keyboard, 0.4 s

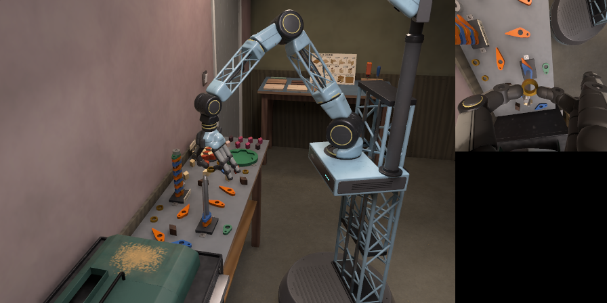R -84 749 1416, 1 100 0, 89 -1 -45, 23, tips 0 -27 158, 30 106 171, 0 20 160, -30 101 174. Base. Camera 1017, -1 43 90, 100 2 0

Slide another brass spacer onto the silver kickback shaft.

> a20 r1 s27 q10 x15
